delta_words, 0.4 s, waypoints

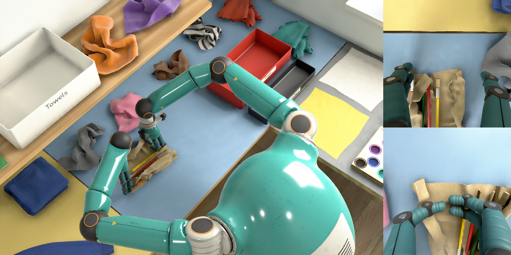R -213 1610 1040, 0 100 0, 75 0 -66, 4, tips 0 -11 130, 12 11 131, -12 10 131. L -341 1574 887, -25 97 1, -68 -18 71, 126, tips 0 75 145, 12 -74 146, -12 -74 146. Base. Camera 1614, -3 82 57, 100 4 0

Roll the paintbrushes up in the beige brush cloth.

R right 0t500500500i500500500m500500500 L down 4t500500500i500500500m500500500
